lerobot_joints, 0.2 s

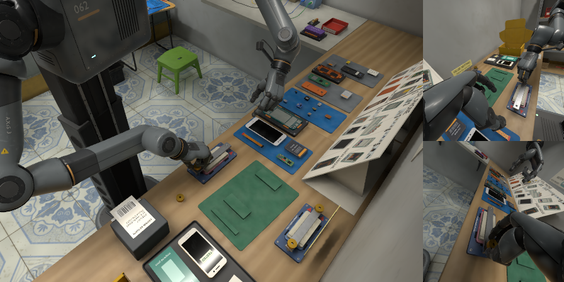R joints 20 42 -78 115 10 -41 29, 346 28 63, 1 3 -100, 49 87 4, 18, tips 17 29 123, 25 63 124, 6 65 125, -14 43 56. L joints 44 87 -70 107 137 -45 -45, 429 264 187, -37 -28 -88, -61 79 0, 38, tips 17 -9 124, 27 -83 125, 6 -44 75, -13 -40 67. Torso joints 859. Base. Camera 682 -429 819, -35 57 -75, 84 54 2
{"right_j1.pos": 20.0, "right_j2.pos": 42.2, "right_j3.pos": -78.2, "right_j4.pos": 114.8, "right_j5.pos": 9.7, "right_j6.pos": -40.8, "right_j7.pos": 28.9, "right_grip.pos": 19, "right_thumb_x.pos": 16.8, "right_thumb_y.pos": 29.4, "right_thumb_z.pos": 123.1, "right_index_x.pos": 25.0, "right_index_y.pos": 63.2, "right_index_z.pos": 124.3, "right_middle_x.pos": 5.6, "right_middle_y.pos": 64.8, "right_middle_z.pos": 124.6, "right_ring_x.pos": -13.6, "right_ring_y.pos": 43.1, "right_ring_z.pos": 56.5, "left_j1.pos": 44.3, "left_j2.pos": 87.4, "left_j3.pos": -70.5, "left_j4.pos": 106.7, "left_j5.pos": 137.0, "left_j6.pos": -44.9, "left_j7.pos": -45.1, "left_grip.pos": 39, "left_thumb_x.pos": 17.1, "left_thumb_y.pos": -9.1, "left_thumb_z.pos": 123.7, "left_index_x.pos": 26.9, "left_index_y.pos": -83.2, "left_index_z.pos": 124.9, "left_middle_x.pos": 5.6, "left_middle_y.pos": -43.6, "left_middle_z.pos": 74.5, "left_ring_x.pos": -13.1, "left_ring_y.pos": -40.3, "left_ring_z.pos": 67.0, "t1.pos": 859.5, "forward.pos": 0.0, "left.pos": 0.0, "turn_left.pos": 0.0}

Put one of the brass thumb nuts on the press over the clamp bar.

{"right_j1.pos": 19.9, "right_j2.pos": 42.0, "right_j3.pos": -78.2, "right_j4.pos": 114.3, "right_j5.pos": 9.6, "right_j6.pos": -40.5, "right_j7.pos": 28.8, "right_grip.pos": 3, "right_thumb_x.pos": 18.8, "right_thumb_y.pos": 47.2, "right_thumb_z.pos": 117.4, "right_index_x.pos": 24.0, "right_index_y.pos": 54.3, "right_index_z.pos": 121.4, "right_middle_x.pos": 5.6, "right_middle_y.pos": 55.0, "right_middle_z.pos": 120.7, "right_ring_x.pos": -13.5, "right_ring_y.pos": 42.7, "right_ring_z.pos": 56.4, "left_j1.pos": 44.3, "left_j2.pos": 87.4, "left_j3.pos": -70.5, "left_j4.pos": 106.8, "left_j5.pos": 137.0, "left_j6.pos": -44.9, "left_j7.pos": -45.1, "left_grip.pos": 39, "left_thumb_x.pos": 17.2, "left_thumb_y.pos": -9.0, "left_thumb_z.pos": 123.7, "left_index_x.pos": 26.4, "left_index_y.pos": -83.4, "left_index_z.pos": 124.8, "left_middle_x.pos": 5.6, "left_middle_y.pos": -44.0, "left_middle_z.pos": 74.2, "left_ring_x.pos": -13.1, "left_ring_y.pos": -40.3, "left_ring_z.pos": 67.1, "t1.pos": 859.5, "forward.pos": 0.0, "left.pos": 0.0, "turn_left.pos": 0.0}
